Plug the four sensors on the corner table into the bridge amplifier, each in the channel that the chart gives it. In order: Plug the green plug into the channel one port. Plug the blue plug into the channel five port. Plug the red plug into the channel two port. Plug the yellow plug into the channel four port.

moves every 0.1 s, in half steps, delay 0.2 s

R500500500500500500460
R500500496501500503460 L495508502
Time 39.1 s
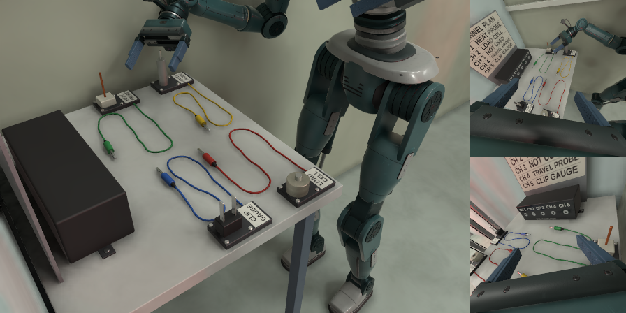C539 R451617473470542414409515539110e526622558 L540563416426558535561536570110e652553386

R499500488505498509460 L489522504500498500500
R500502478507496517460 L480544506500496500500
R499502471510494525460 L471564508500496500500
R498500463512492530460 L465578512500496500500
R498496459516492532465 L463584513500494500500
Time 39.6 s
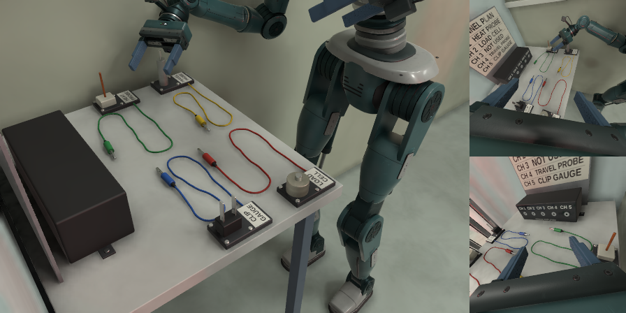C539 R451617470468543416408505538078e525622557 L537570418426558534560536571110e650557385

R497492456515492534500 L464590518500492500500
R495488455515492534500 L472590522500492500500
R493482454515492534500 L480590528500494500500
R491478454515492534500 L486590533500494500500
R489474453513492533500 L493590539500494500500
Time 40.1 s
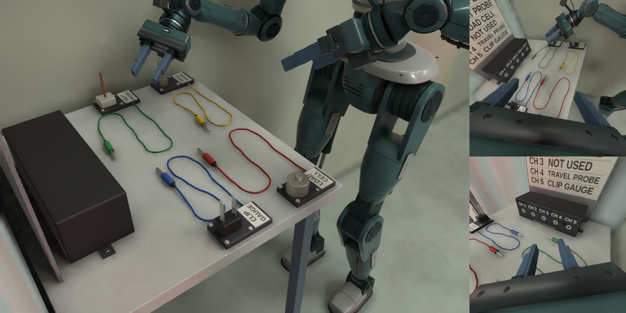C539 R450615459461543419408473529038e521622552 L528593423424557530557536574110e641574386

R488468452513492533500 L500588542500492500500
R488464452514494531500 L502584541
R489464453515494529500 L505578540498494499500
R490468460512494526500 L504564533
R493476472508496520500 L502544523500496500500
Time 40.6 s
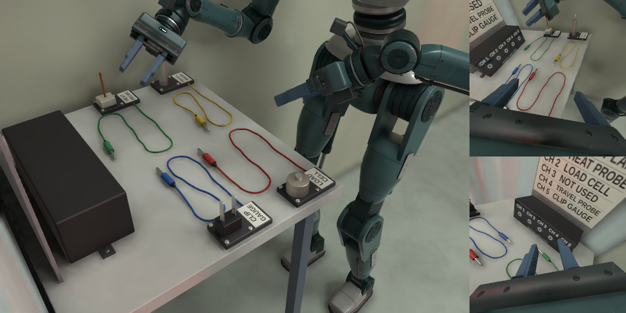C539 R447606445453541422421441517038e512619541 L528618435422557526552536577110e641593397

R496486485504498511500e485492495 L501524512
Re490496502 L502510505
hold
hold
hold
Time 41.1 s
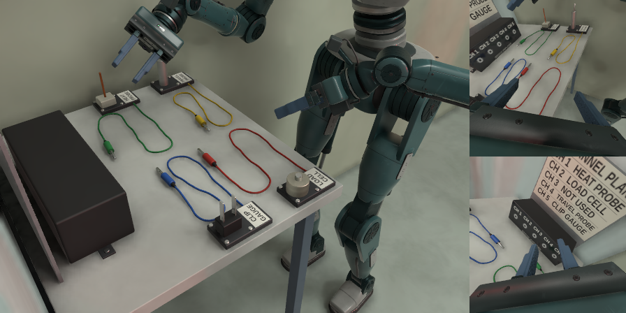C539 R446603441451539422427433513038e509617539 L528625438422557524551537578110e642598401

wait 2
B500503500
B501507501
B502512501
B503517501
B503521502
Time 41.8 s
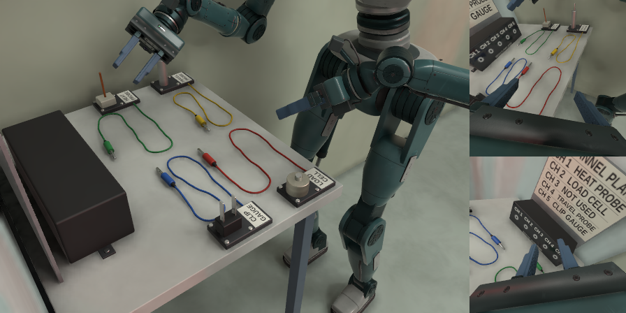C539 R447603439451539422427433513038e510617536 L529624436422558524551537578110e644598399

L501500498 B503525503
B504529503
B504532502
B505534503
B505536503
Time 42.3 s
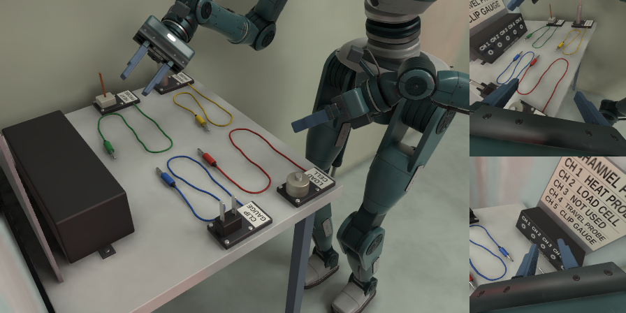C539 R454603425452539422426433512038e517617524 L537624423422558523550536578110e651598387

B505537503
B505538503
B505538504
B505538504
B505537503
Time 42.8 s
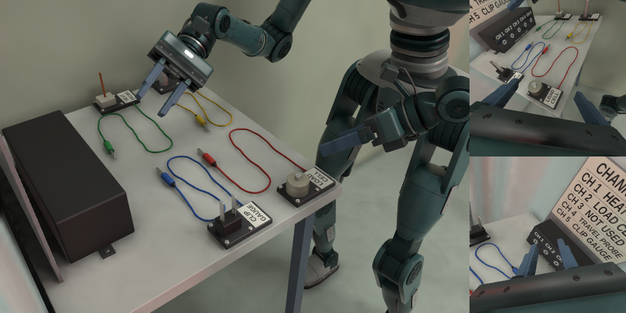C539 R464603408453539421426433511038e524617509 L546624407421557523549536579110e660598374

B505535503
B504532503
B504530503
B504526502
B503522502
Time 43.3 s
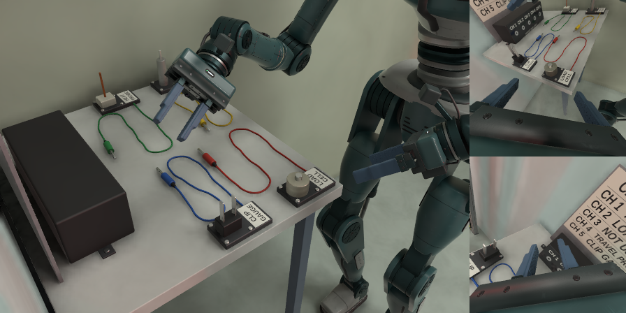C539 R474603390453539421426433510038e533617491 L557624390421557522548536580110e671598358

B502518502
B502514501
B502509501
hold
hold
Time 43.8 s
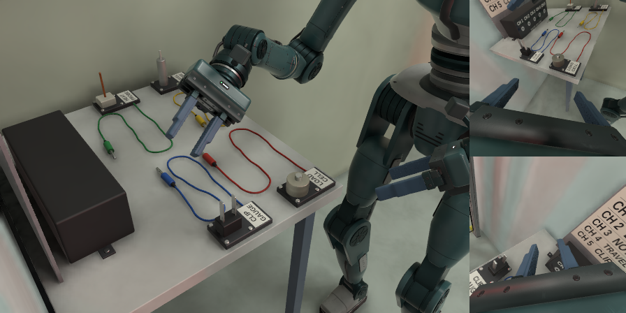C539 R480603380454539420426433510038e539617481 L562624381421557521548536580110e678598348

hold
hold
hold
E495495
E478474
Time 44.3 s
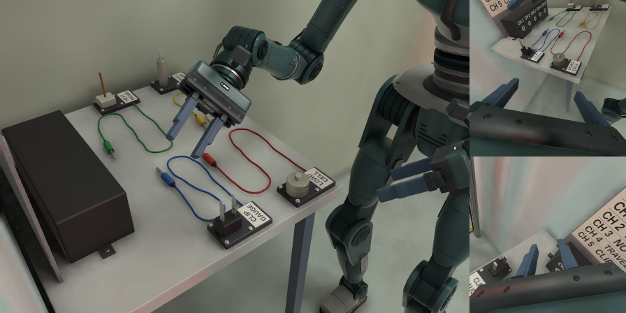C539 R480603380454539420426433510038e539617480 L562624380421557521548536580110e678598348

E455446
E437424
E435421
E452442
hold
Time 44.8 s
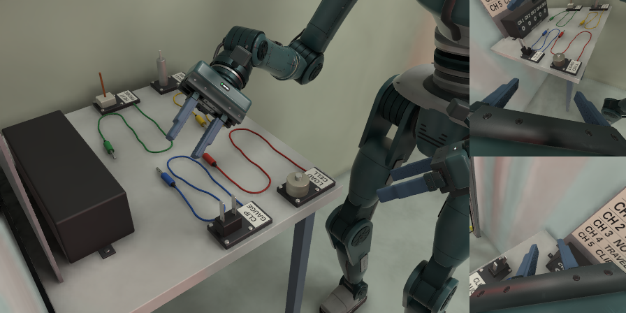C539 R480603380454539420426433510038e539617480 L562624380421557521548536580110e678598347

hold
hold
hold
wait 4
R496498497501498506500
R493494493504496513500
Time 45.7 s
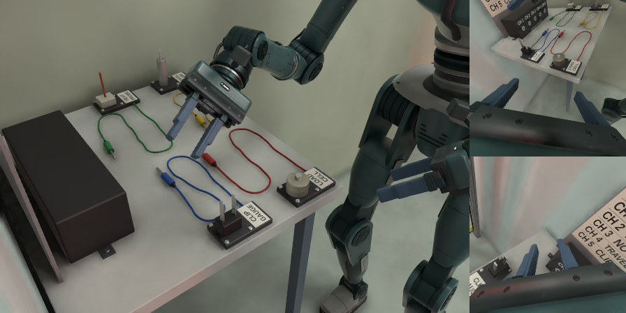C539 R480603380454539420426433510038e539617480 L562624380421557521548536580110e678598347

R490490488507494519500
R486488485508492526500
R483486481508490534500e487492496
R482480478511490543500
R480478474514488549500
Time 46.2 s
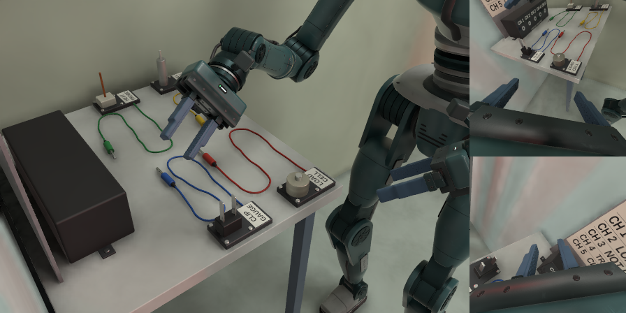C539 R478600377452535420438422503038e536616480 L562624380421557521548536580110e678598347

R476474473516486558500
R475474471519486562500e470480497
R475470471522486569500e471478493
R475466469525484578500e467474494
R475466471528484584500e464470498
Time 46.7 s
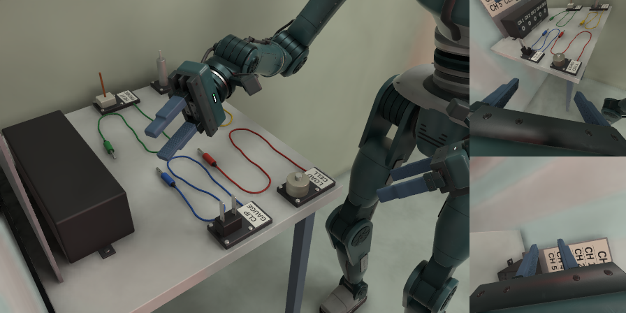C539 R471593369447519418492402482038e528610478 L562624380421557521548536580110e678598347

R477466471531484589500e462466499
R478466474532486595500e459462501
R478468476533486599500e461462501
R479470480536486604500e461458501
R480474484535488608500
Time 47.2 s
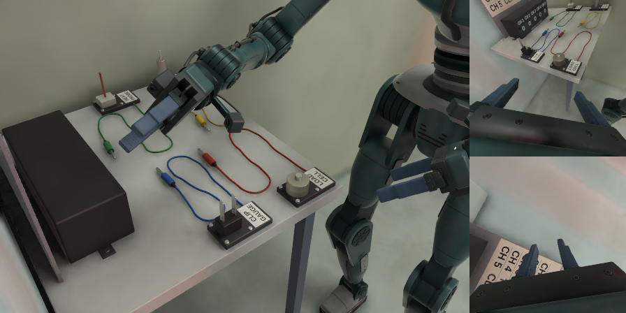C539 R465585362451499413568437462038e518601478 L563624380421557521548536580110e678598348

R481478491537488612500
R482486497538488615500
R479490504538488615500e463448512
R477498512538486615500e465444512
R473500524536486614500e467444514
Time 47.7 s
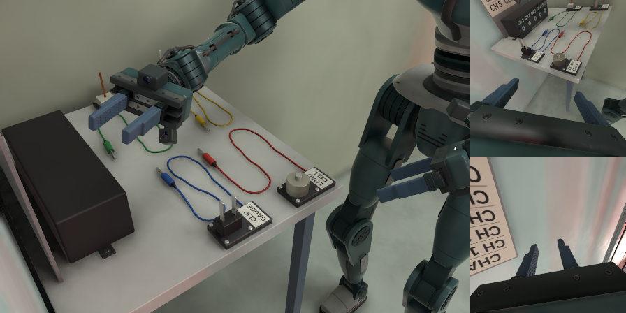C539 R460580359470488405586539468038e509589479 L563625380421557521548536580110e678598348

R472510534537486612500e471446515
R468516543535484610500e475448516
R464518554535480608500e477446516
R460520564536478604500e480448519
R458520574533476597500e484450520
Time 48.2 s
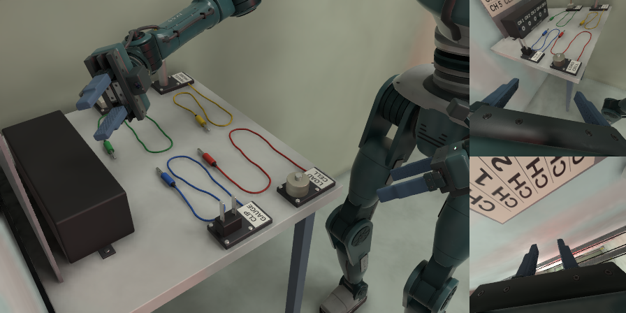C539 R453582368490499400519598497038e502577483 L562624380421557521548536580110e678598347

R457520584532474593500e486452520
R455520592531474585500e488454520
R458518598531472577500e492458521
R459514602530472570500e492460521
R463512605529472564500e494462523
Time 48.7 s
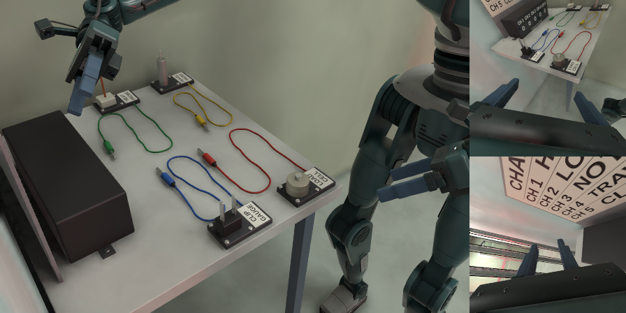C539 R441588389503527404437575519038e498565488 L562624380421557521548536580110e678598347

R467508604527472556500e494464519
R471504603526472547500
R474502599523474541500
R479500592520476534500
R485498585519478530500
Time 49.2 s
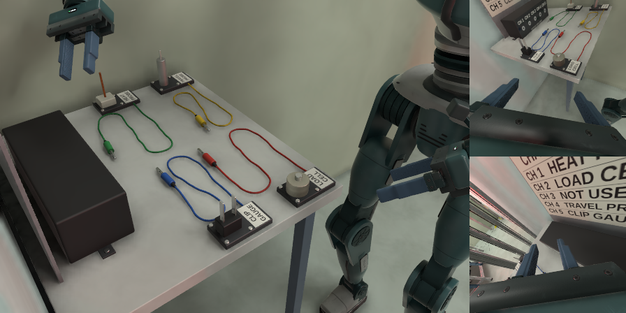C539 R431590420506554416403524508038e497554495 L563624380421557521548536580110e678598347

R489496575516480525500
R492496566513482519500
R494498556512486514500e501482508
R497498542508490510500
R499496528505492507500
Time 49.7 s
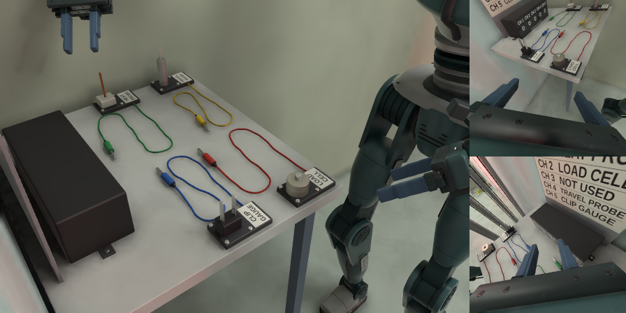C539 R428589439507566425400503493038e497550498 L562624380421557521548536580110e678598347

R499498516503496505500
hold
R500500502
hold
hold
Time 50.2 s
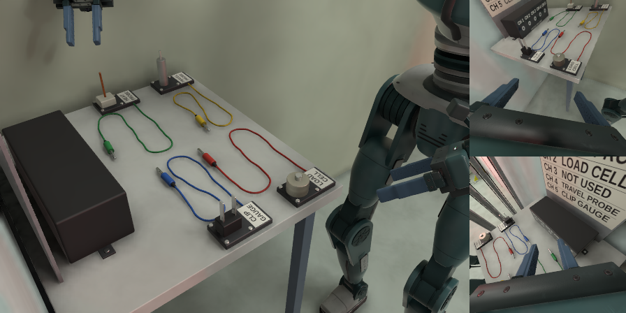C539 R428589443507568427401500490038e497548499 L562624380421557521548536580110e678598348

hold
R500506500 L500506500
R500516500e500514498 L500514500e500516500
R500526500e500526498 L500526500e500530498
R500536500e500538500 L500536500e498540498
R500546500e500544500 L500546500e500542500
R500556500e500550498 L500556500e501546504
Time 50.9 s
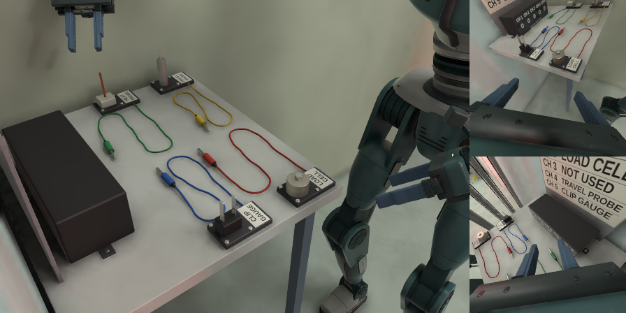C539 R428593443508568427401500490038e497551499 L563629380421557521548536580110e678601348

R500554500e500548498 L500554500e501546504
R500546500e500544500 L500546500e500544502
R500540500e500542500 L500542500e500542500
R500538500e500540500 L500538500e500540500
R500538500e500538500 L500538500e500540498
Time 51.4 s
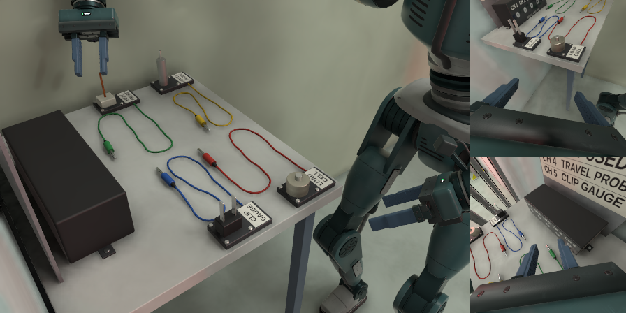C539 R428607443508568427401500490038e497566499 L562643380421557521548537580110e678615348

R500540500e500540500 L500540500e500540498
R500542500e500542500 L500544500e500542500
R500540500e500540500 L500540500e500540500
R500540500e500540500 L500540500e500540500
R500540500e500542500 L500540500e500540500
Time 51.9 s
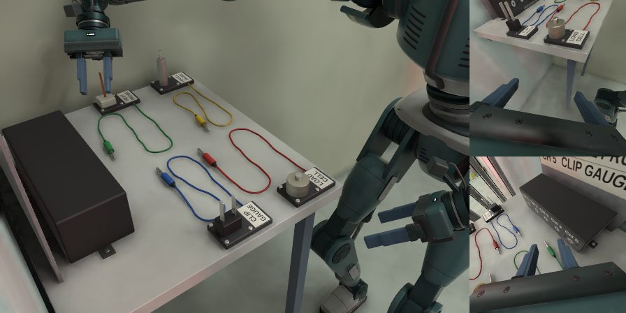C539 R428618443508568427401500490038e497577499 L562654380421557521548536580110e678625348

R500540500e500540500 L500540500e500540500
R500538500e500538500 L500538500e500540500
R500538500e500538500 L500538500e500540500
R500538500e500540500 L500538500e500540500
R500540500e500540500 L500540500e500540500
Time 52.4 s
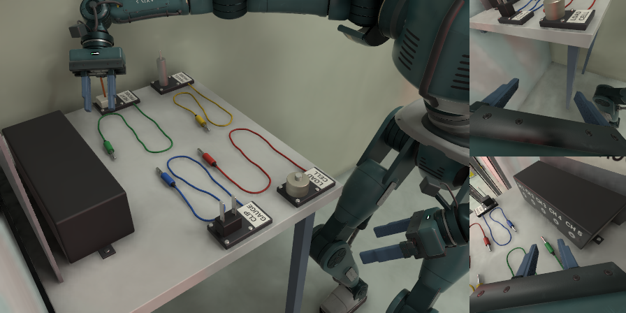C539 R428627443508568427401500490038e497585499 L562663380421557521548536580110e678634348

R500538500e500540500 L500536500e500540498
R500528500e500534500 L500528500e499538496
R500514500e500520500 L500516500e499524496
hold
hold
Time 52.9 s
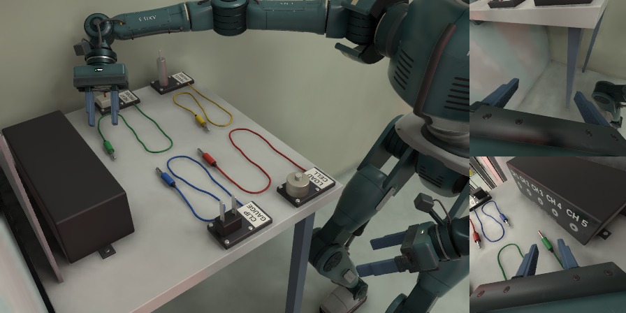C539 R428637443508568427401500490038e497596499 L562672380421558521548536580110e678646347

hold
hold
hold
R504514491
R507528481
R509540475
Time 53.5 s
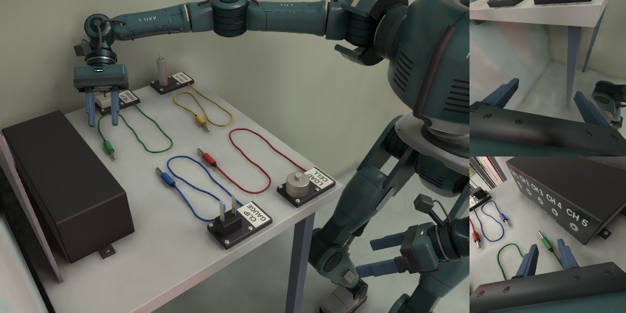C539 R428637443507568427401500490038e497596499 L562672380421557521548536580110e678645347

R507540473500502500500
R506534479
R504524489
R501520496
R500518500
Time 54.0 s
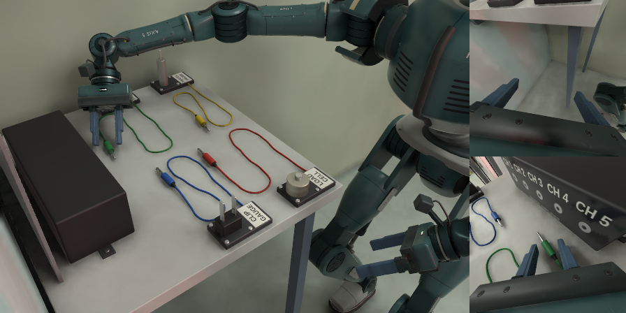C539 R430646437507568427400500490038e498600499 L562672380421557521548536580110e678646347

R500510500
hold
hold
R500510500502500500462 L500500500
hold
hold
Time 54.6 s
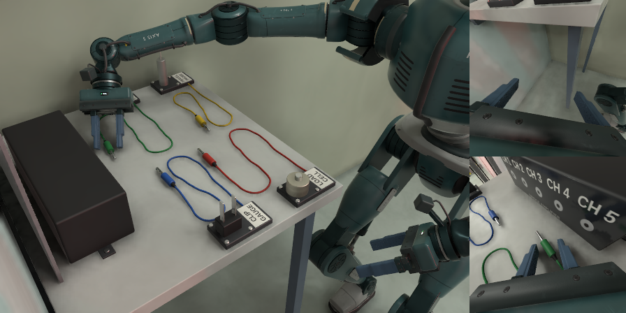C539 R430647437507568427400500491038e498601499 L563672380421557521548537580110e678645347

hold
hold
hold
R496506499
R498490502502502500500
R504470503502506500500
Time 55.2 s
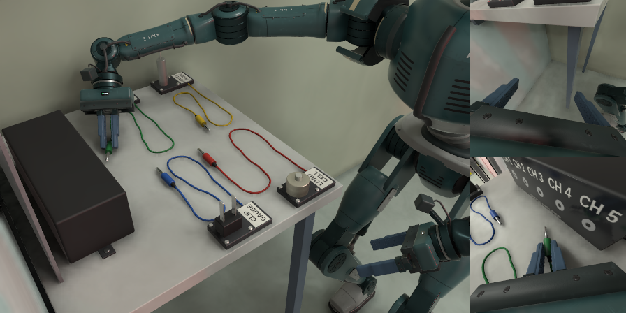C539 R431647437507568427400500490014e498601499 L563672380421557521548537580110e678645347

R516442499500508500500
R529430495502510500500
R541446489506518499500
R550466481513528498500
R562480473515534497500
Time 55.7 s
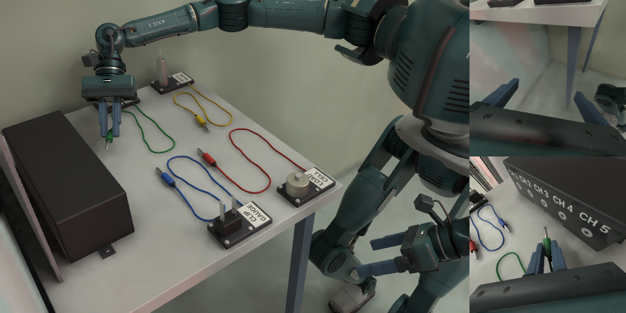C539 R434638437503569428400500496015e500595509 L563672380421557521548536580110e678645347

R571484466515534497500
R574490462515534495500
R570492460515534495500
R563496454509534497500e501470494
R556498449502536500500
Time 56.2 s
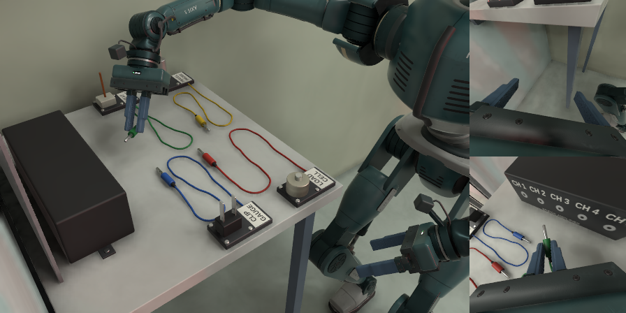C539 R452631429484579440404501528014e505587522 L563672380421557521548536580110e678645347

R551500444495536503500
R545504439491536504500
R540508436489536506500
R534510437488536508500
R522510445488532508500
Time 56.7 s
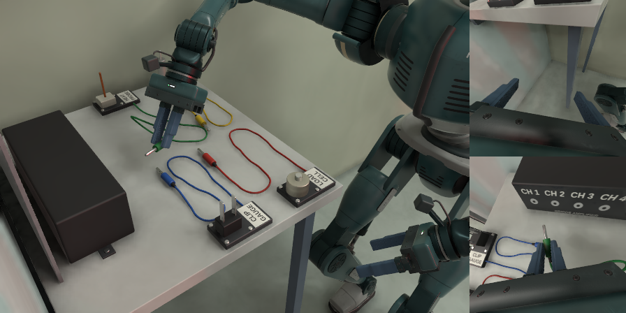C539 R464631416466578448416499554014e504582517 L563672380421557521548536580110e678645347

R510510453489528506500
R492518456491524504500
R476524455495518505500e489502437
R468524464497514504500
R472518475497510504500
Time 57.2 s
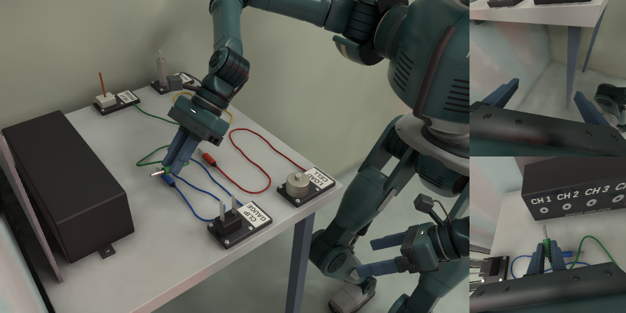C539 R468635401446570453435500576014e499581498 L563672380421558521548536580110e678645347

R484508487498506502500
R495502495
hold
hold
R500500500503500496500
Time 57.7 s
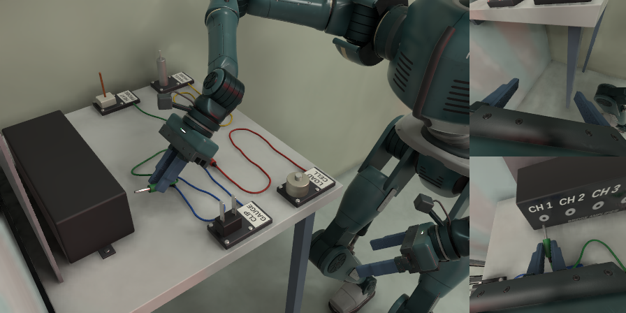C539 R463638396442568456440500580014e498582493 L563672380421557521548536580110e678646347

R500500500505500493500
R500500500510502488500
R500500502513502482500
R500500502516502480500
R498500502515502482500
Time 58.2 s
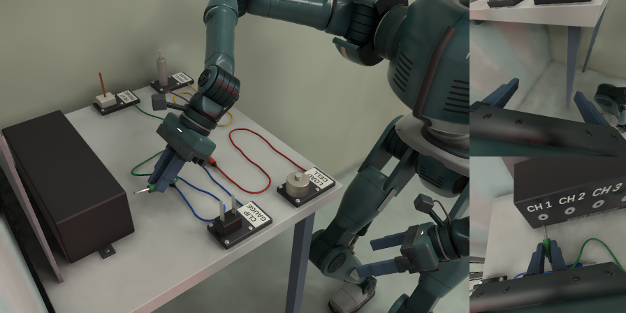C539 R463639396446574460440500580014e498581491 L563672380421557521548536580110e678646347

R500498500511502486500
R502498500506502489500
hold
hold
hold
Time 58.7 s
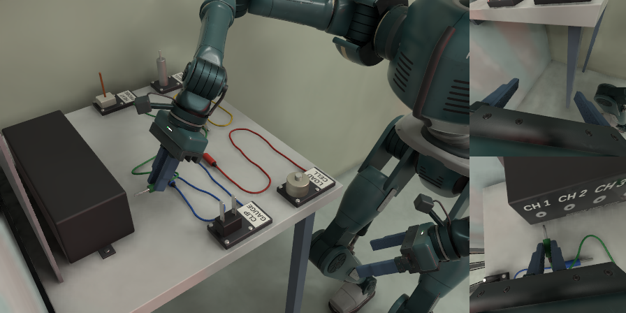C539 R463638396457584469442500581014e498579487 L563672380421557521548536580110e678646347

hold
hold
R498500502
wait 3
R495502493502500498500
R488502488
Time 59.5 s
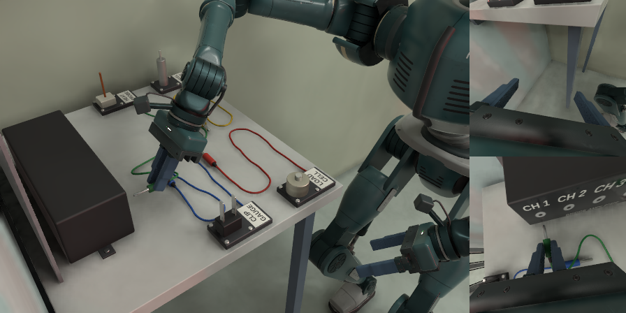C539 R463638396456584469442500581014e498579487 L563672380421557521548536580110e678646347

R484500485502498498500
R484498487
R486500489
R488500490
R489500492
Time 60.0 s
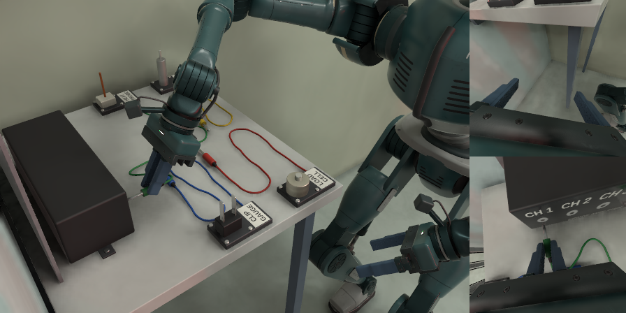C539 R460638394458585470441499581014e498580483 L563672380421557521548536580110e678646347

R493498495e502492490
R494500497e501492492
R496500497e501498496
hold
hold
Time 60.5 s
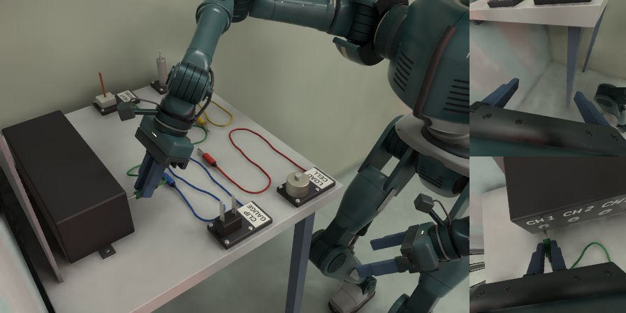C539 R457638392458585470441499581014e499579480 L563672380421557521548536580110e678645347

R495502495
R489502492500500500500
R484500487
R482500487
R477500484
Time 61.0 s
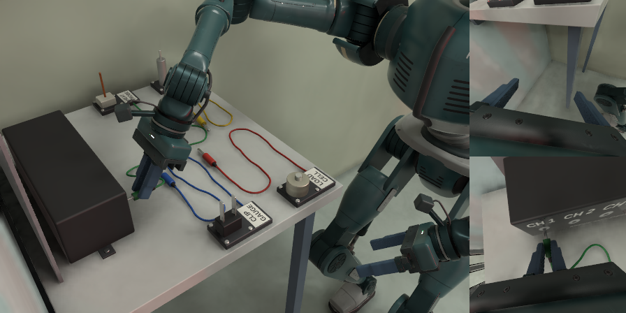C539 R456638391458585470441499581014e499580479 L563672380421557521548536580110e678646347

R477500484
R477500484
R477502482
R478502484
R480502484
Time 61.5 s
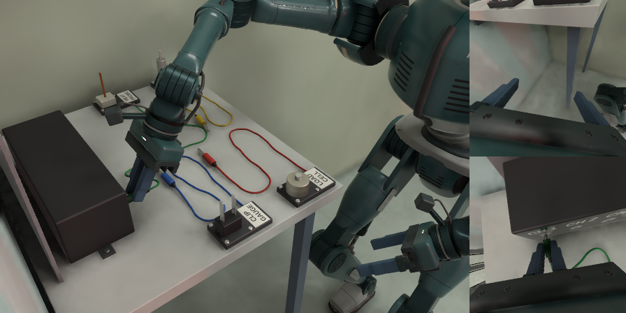C539 R454638389459587471441499581014e499581476 L563672380421557521548537580110e678646347

R482502487
hold
R489502492
R495502495
R500502500
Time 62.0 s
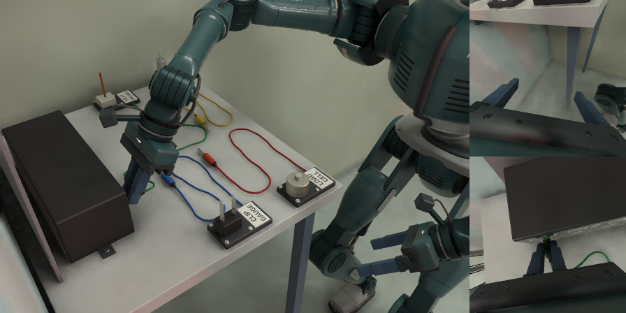C539 R452638388459586471441499581014e499582474 L563672380421557521548537580110e678646347

R504502503
R506502503
hold
hold
R500498500500500500500
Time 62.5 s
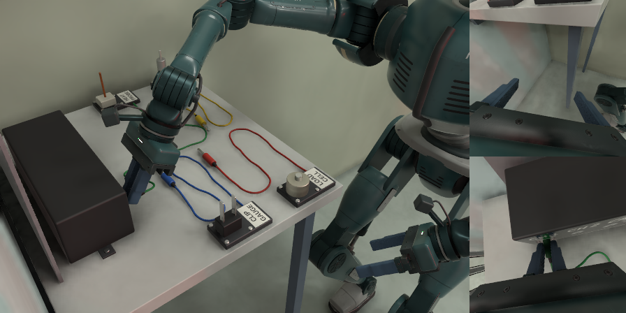C539 R452638388457585470441499581014e499581476 L562672380421558521548536580110e678646347

hold
hold
hold
R500500500
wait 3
R500500500500500500510
hold
hold
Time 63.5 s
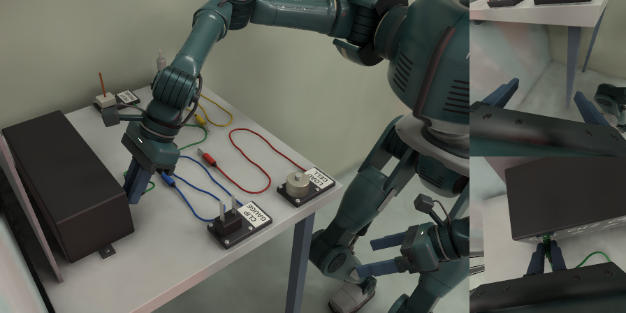C539 R452638388458585470441499581014e499581475 L563672380421557521548536580110e678646347

hold
R500500500500500500514
R506488503
R513472508
R520456516
